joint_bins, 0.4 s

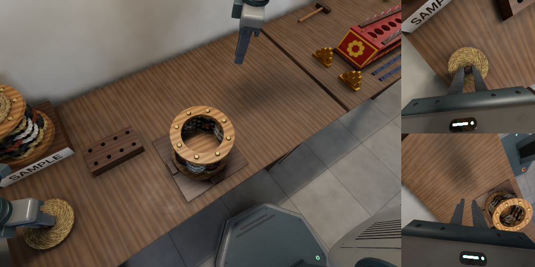R joints 105 10 -95 79 -75 91 13, 644 21 247, 0 0 -100, -82 58 0, 22. L joints 104 82 -119 84 94 -75 -15, 492 690 44, 0 0 -100, -28 -96 0, 25. Torso joints 667. Base. Camera 267 362 701, 39 -24 -89, -45 -89 5

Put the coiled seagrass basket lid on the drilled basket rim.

128 128 128 128 128 128 128 44 142 130 144 167 122 100 166 0 128 128 128 128
